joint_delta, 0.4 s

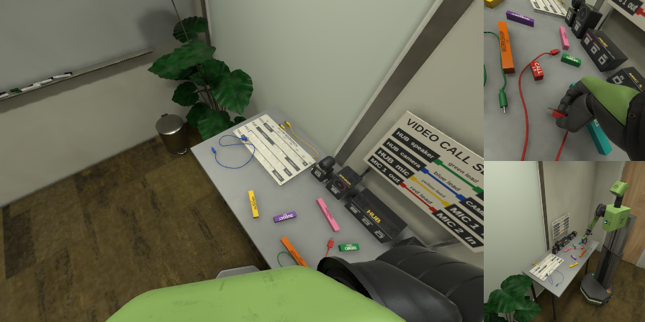R joints -61 39 82 3 63, 12 -414 16, -16 19 -97, 91 -35 -22, 13, tips 16 32 124, 24 57 124, 7 62 125, -10 43 56. Torso joints 931. Base. Head -9 57. Camera 119 -11 845, 53 -8 -84, -15 -99 0

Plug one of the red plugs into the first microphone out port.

R468541480596550501t499500500i500504500m500500500r500499506 B500500500 E501500
